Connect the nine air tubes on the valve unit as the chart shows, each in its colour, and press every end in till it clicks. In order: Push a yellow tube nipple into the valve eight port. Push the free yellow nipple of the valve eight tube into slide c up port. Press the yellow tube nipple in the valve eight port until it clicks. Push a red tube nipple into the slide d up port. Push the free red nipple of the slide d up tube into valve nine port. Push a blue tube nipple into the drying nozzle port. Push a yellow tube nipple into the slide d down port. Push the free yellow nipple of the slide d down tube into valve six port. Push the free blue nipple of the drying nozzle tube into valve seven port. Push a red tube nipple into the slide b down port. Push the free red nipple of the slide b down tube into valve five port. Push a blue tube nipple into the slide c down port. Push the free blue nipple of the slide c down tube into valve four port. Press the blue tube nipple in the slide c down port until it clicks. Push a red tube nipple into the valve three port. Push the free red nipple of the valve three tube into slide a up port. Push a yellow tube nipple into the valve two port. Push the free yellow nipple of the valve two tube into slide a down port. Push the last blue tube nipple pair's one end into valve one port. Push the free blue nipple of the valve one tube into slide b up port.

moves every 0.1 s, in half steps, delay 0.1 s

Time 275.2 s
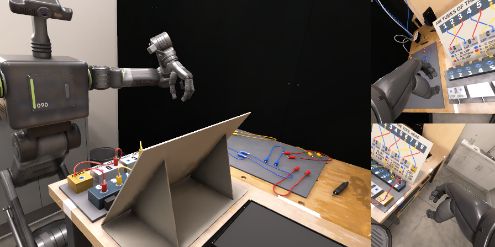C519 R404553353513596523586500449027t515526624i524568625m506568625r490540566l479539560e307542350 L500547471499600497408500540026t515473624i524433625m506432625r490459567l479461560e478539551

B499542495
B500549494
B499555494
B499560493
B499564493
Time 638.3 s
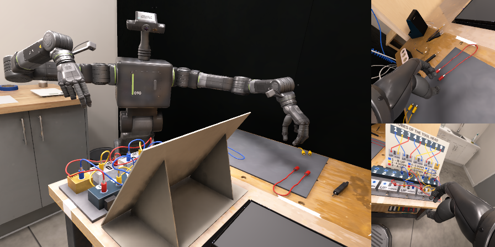C519 R419552439522597513550500413028t515526624i524568625m506568625r490540566l479539560e330536487 L616580458496600499441498581028t515474625i524432626m507432626r490459566l478461559e579542553

L548544481500490494500
L534534486500492494500
L520516492
hold
hold
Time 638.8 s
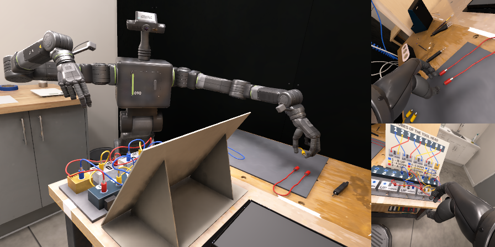C519 R419552439522597513550500413028t515526624i524568625m506568625r490540566l479539560e330536487 L626590454500600500436500577028t515474625i524432626m507432626r490459566l478461559e575546543

hold
hold
hold
L498496502
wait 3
L490520492500496500500
L484542484500492500500
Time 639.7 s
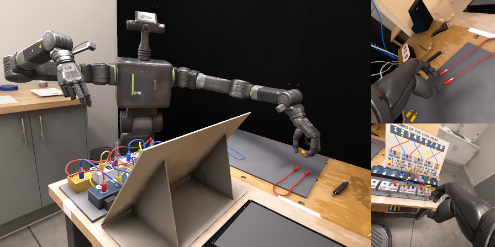C519 R419552439522597513550500413028t515526624i524568625m506568625r490540566l479539560e330536487 L625589454500600500436500577028t515474625i524432626m507432626r490459566l478461559e576546543

L480554482
L486548488500494500500
L492544496
L498536500e496510496
L498520502
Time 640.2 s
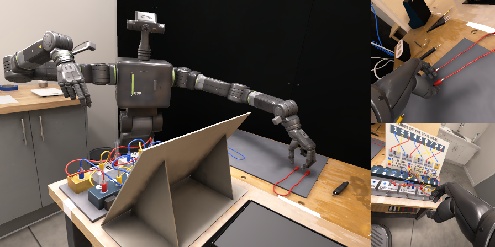C519 R419552439522597513550500413028t515526624i524568625m506568625r490540566l479539560e330536487 L622601450500600500432500573028t515474625i524432626m507432626r490459566l478461559e574551540

L498504500
hold
hold
hold
hold
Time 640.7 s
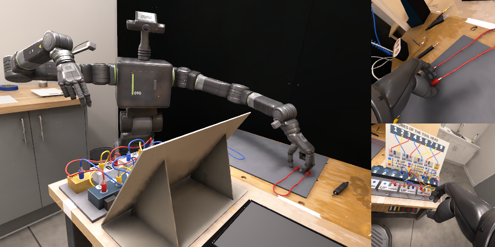C519 R419552439522597513550500413028t515526624i524568625m506568625r490540566l479539560e330536487 L622604450500600500432500573028t515474625i524432626m507432626r490459566l478461559e574551540

L500498502
L500500502
L498502502
L498502502
hold
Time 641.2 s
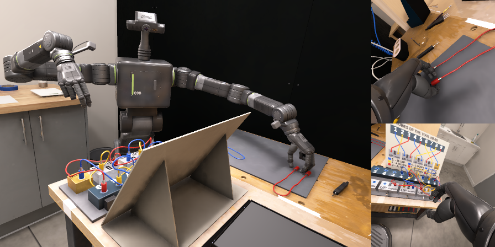C519 R419552439522597513550500413028t515526624i524568625m506568625r490540566l479539560e330536487 L622604450500600500432500573027t514474625i524432626m507432625r490459566l478461559e574551540

Lt501497500i500503500m500503500
Lt501494500i500505500m500505500
Li500506500m500505500
Lt500494500i500506500m500506500
Lt500494500i500506500m500506500
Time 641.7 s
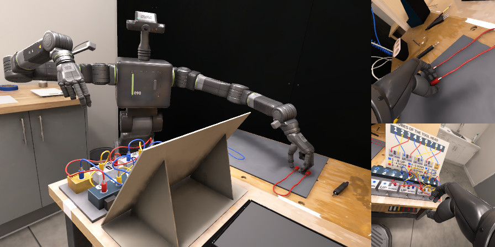C519 R419552439522597513550500413028t515526624i524568625m506568625r490540566l479539560e331536487 L622604450500600500432500573019t515471625i524437626m507437626r490459566l478461559e573551540

Lt500493500i500506500m500506500
Lt500494499i500503500m500502500
Lt501492498i500503499m500502499r500500499
L502488502t501488496i499504498m499504498r500500497l501499498
L500456502i499505498m499505497
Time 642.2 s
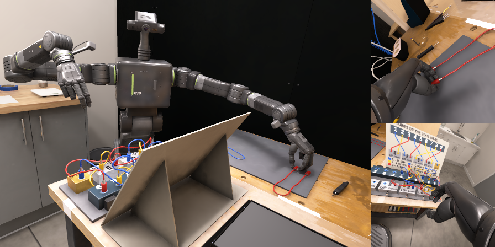C519 R419552439522597513550500413028t515526624i524568625m506568625r490540566l479539560e331536487 L622604450500600500432499573010t515467625i524442626m507442626r490459566l478461559e573551540

L494420506500502498500t501488496i499506498m499507497r500500497l501499497
L480400516502504494500i499507498r500500497
L468396530506508490500m500506498r500500497l500500498
L456400539508510488500r500500497l500500498
L450408543510512486500e517462550
